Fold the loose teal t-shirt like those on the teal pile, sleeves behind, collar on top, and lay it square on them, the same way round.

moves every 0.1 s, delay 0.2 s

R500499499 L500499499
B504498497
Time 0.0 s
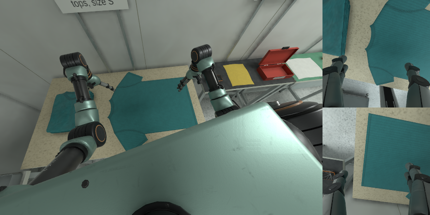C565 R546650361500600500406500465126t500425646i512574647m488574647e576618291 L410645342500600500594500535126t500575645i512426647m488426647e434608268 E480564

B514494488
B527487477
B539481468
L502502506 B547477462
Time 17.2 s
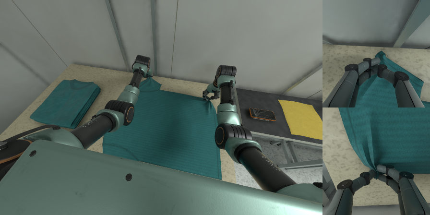C558 R580654364501600508402499520002t500491642i512509644m488510644e567605281 L474650414497586551598513484000t500498640i512501643m488501643e458602306 E512557

Ri500483492 Lt500511502i500490502m500490502
Rm500482492 L500499498499500500500t500532505i500471505m500471505
Rm500481491 L501499497498500500500t500539505i500465504m500465504
Rt500523487 L501499497497500499500t500535504
L501500497497500499500t500522500i500478500m500478500
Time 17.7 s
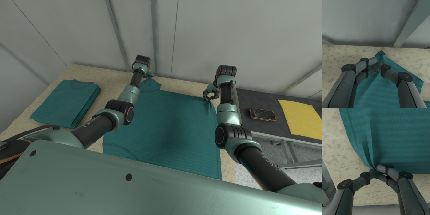C558 R580654364501600508402499520002t500491643i512509645m488510645e567605281 L474650413497587550598512484036t500528645i512474648m488474648e458601306 E512557

Ri500482491 L501501497496500499500i500488499m500488499
L502501497496500499500t500505500m500493499
L501500497496500500500
L501501497496500500500i500499499m500500499
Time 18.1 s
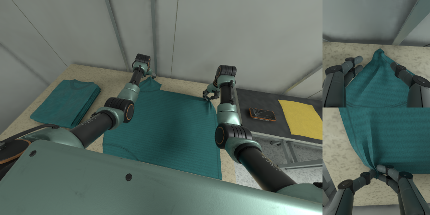C558 R580654364501600508402499520002t500491643i512509645m488510645e567605281 L475650413498589545598510483066t500542645i512459648m488459647e458599308 E512557

L502500497496501499500i500500499
L502500497496501499500t500499500i500501499
L501501496496500499500
L501500496496500499500
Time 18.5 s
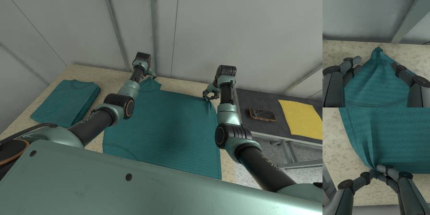C558 R580654364501600508402499520002t500491643i512509645m488510645e567605281 L475651412499592540598509482066t500543645i512459647m488459647e459596310 E512557

L501500497496500499500
L502500497496500500500
L502500497496500500500
L502500496497500499500
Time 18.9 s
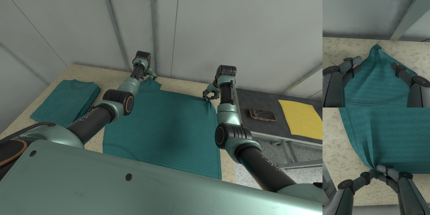C558 R580654364501600508402499520002t500491643i512509645m488510645e567605281 L476652411500594533598507482065t500542645i512460646m488459647e459592313 E512557

L500500497497500499500
L500500497
L500499498499500500500
L500503497
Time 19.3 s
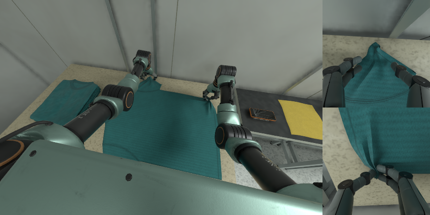C558 R580654364501600508402499520002t500491643i512509645m488510645e567605281 L477653411501595530598505481065t500542645i512460646m488459647e459588315 E512557

L500504498
L499506497
L499505498
L499505498
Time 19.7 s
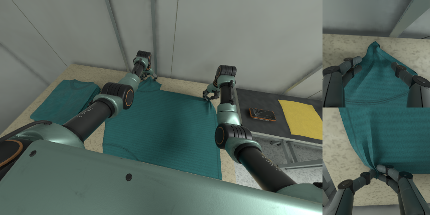C558 R580654364501600508402499520002t500491643i512509645m488510645e567605281 L477656410501596529598505481065t500542645i512460646m488459647e459587316 E512557

L500503498
L500503497
L500502497
L499501497
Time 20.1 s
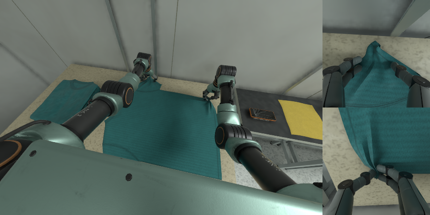C558 R580654364501600508402499520002t500491643i512509645m488510645e567605281 L477658411501596530598505481065t500542645i512460646m488459647e460585316 E512557

L499501497
hold
hold
Lt500499500i500501500m500501500
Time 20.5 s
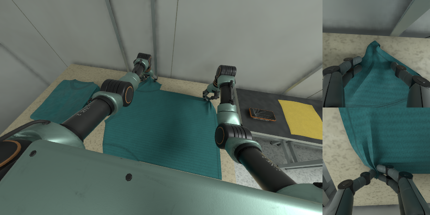C558 R580654364501600508402499520002t500491643i512509645m488510645e567605281 L477658411501595530598505481065t500542645i512460646m488459646e460584317 E512557

Lt500492500i500506500m500506500
L499501496500500501500t500483498i500513499m500513499
Lt500473494i500520497m500521497
Lt500471491i500523495m500524495
Lt500481495
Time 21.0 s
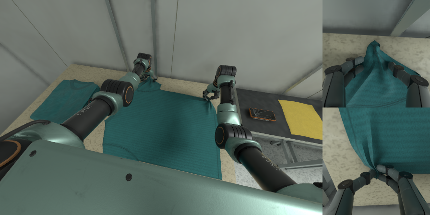C558 R580654364501600508402499520002t500491643i512509645m488510645e567605281 L477658411501595530598505481040t500527644i512470646m488469646e460585317 E512557

L500500497t500494500i500508499m500509499
Lt500503504i500502502m500502502
L500498497500500501500t500508504i500496503m500496503
Lt500511504i500492503m500493503
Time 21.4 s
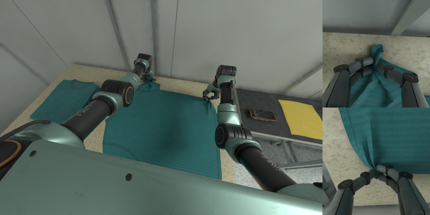C558 R580654364501600508402499520002t500491643i512509645m488510645e567605281 L477658411500596530598505481009t500511640i512485643m488485643e460584317 E512557

Lt500515504i500488503m500487503
L499500497501500500500t500510503i500492502m500490503
Lt500508502i500495501m500490503
L499501497500500501500t500504501i500501500m500496502
